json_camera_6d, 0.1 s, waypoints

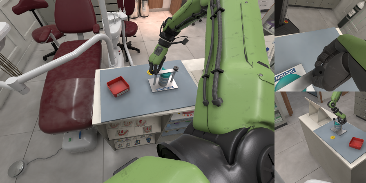R 111 -117 673, 7 52 85, -70 63 -33, 19, tips 15 30 124, 23 63 125, 6 65 125, -10 42 56. Base. Camera 627, 0 -59 -81
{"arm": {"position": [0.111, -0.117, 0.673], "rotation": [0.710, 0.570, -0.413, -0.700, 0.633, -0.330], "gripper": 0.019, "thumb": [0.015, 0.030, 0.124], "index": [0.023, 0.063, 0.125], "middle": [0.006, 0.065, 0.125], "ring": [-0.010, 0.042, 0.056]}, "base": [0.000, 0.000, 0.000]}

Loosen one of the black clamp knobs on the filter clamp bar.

{"arm": {"position": [0.111, -0.117, 0.674], "rotation": [0.919, 0.346, -0.191, -0.394, 0.765, -0.509], "gripper": 0.004, "thumb": [0.016, 0.048, 0.118], "index": [0.023, 0.058, 0.123], "middle": [0.006, 0.057, 0.122], "ring": [-0.010, 0.042, 0.056]}, "base": [0.000, 0.000, 0.000]}
